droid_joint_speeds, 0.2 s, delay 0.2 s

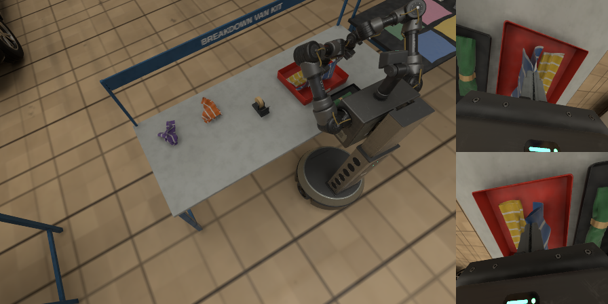R joints 131 23 -110 118 -68 17 86, 493 -148 194, 24 4 -97, -96 -15 -25, 2. L joints 136 8 -109 116 -65 23 116, 458 68 206, 24 4 -97, 96 15 25, 1. Torso joints 604. Base. Camera -370 970 1407, 44 -12 -89, -44 -90 -9

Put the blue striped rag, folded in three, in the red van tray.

[-0.06, -0.01, 0.00, 0.14, 0.00, -0.03, 0.21, 0.95, -0.04, -0.04, -0.08, 0.08, 0.13, -0.03, 0.02, 1.00, 0.000, 0.000, 0.000, 0.00]
